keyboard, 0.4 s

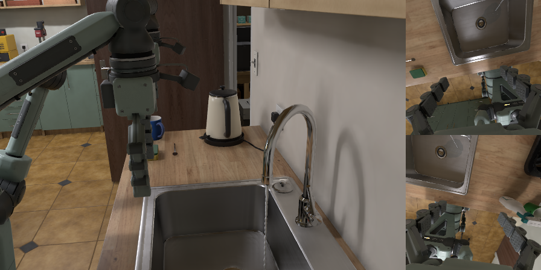R -100 257 502, 0 100 0, 9 0 -100, 116. L -140 257 906, 0 100 0, 9 0 -100, 116. Camera 1502, -1 36 93, 100 4 0

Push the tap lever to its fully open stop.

L> d7 f4 s2 l2 x9
